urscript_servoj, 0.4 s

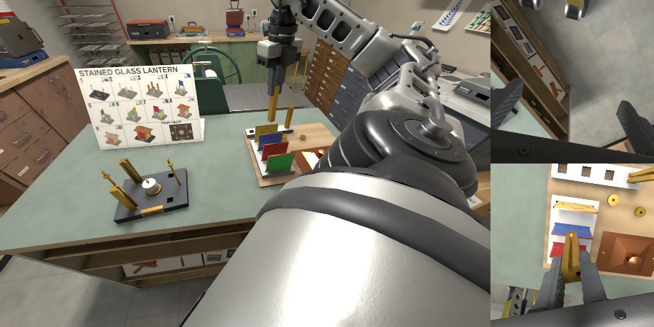R joints 100 93 -76 99 -87 114 27, 316 -513 256, 0 -1 -100, -36 -93 1, 18. L joints 136 49 -94 135 -47 91 -95, 237 148 300, 0 0 -100, 0 100 0, 110. Torso joints 468. Base. Head -53 47. Camera 88 -64 461, 41 -55 -73, -80 -60 0
servoj([1.7529, 1.6239, -1.3317, 1.7236, -1.5220, 1.9871, 0.4750]) # right
rq_move(214) # right
servoj([2.3665, 0.8575, -1.6417, 2.3560, -0.8278, 1.5850, -1.6537]) # left
rq_move(0) # left
set_torso([0.468])
set_base([0.000, 0.000, 0.0000])
set_head([-0.9241, 0.8145])

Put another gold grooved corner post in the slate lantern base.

servoj([1.7066, 1.5759, -1.3096, 2.0459, -1.3846, 1.9263, 0.5329]) # right
rq_move(255) # right
servoj([2.3663, 0.8586, -1.6417, 2.3566, -0.8287, 1.5846, -1.6541]) # left
set_base([0.000, 0.000, 0.0002])
set_head([-0.9224, 0.8144])
